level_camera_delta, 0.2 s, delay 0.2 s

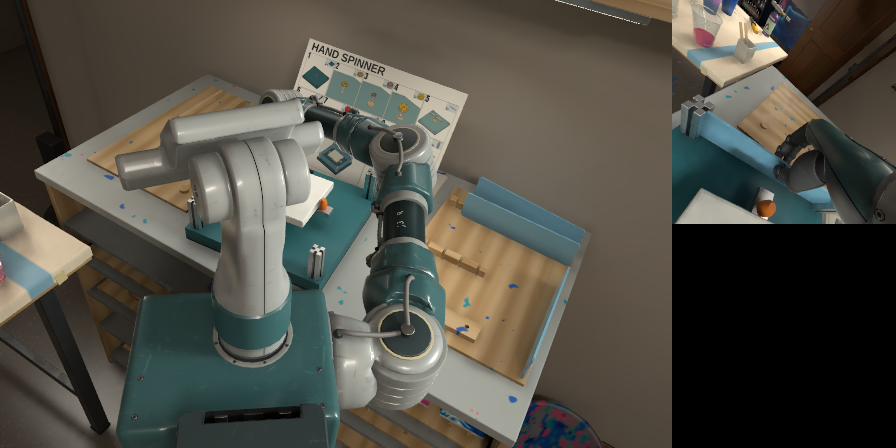R -163 761 969, -5 100 4, -90 -6 43, 0, tips 15 37 124, 24 52 125, 6 53 125, -10 43 56, -22 42 51. Base. Camera 1708, 6 68 73, 100 -9 0

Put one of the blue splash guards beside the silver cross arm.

R500500500500500500515t500493500i500509500m500509500r500500502l500499502 B500500500
